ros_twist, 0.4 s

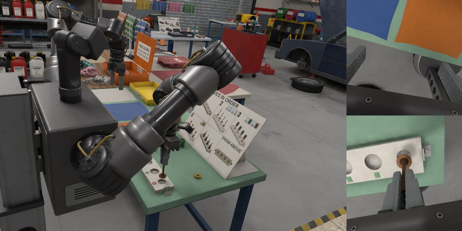R 360 -68 113, 0 0 -100, 0 -100 0, 6. L 375 476 236, 0 0 -100, 0 -100 0, 110. Base. Camera -117 -802 697, 51 76 -41, 85 -51 11

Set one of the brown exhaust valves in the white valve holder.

right_twist: {linear: {x: 0.001, y: 0.001, z: -0.026}, angular: {x: 0.00, y: 0.00, z: 0.00}}
right_gripper: {position: 0.000}
left_twist: {linear: {x: 0.000, y: 0.000, z: 0.000}, angular: {x: 0.00, y: 0.00, z: 0.00}}
left_gripper: {position: 0.110}
cmd_vel: {linear: {x: 0.000, y: 0.000}, angular: {z: 0.000}}
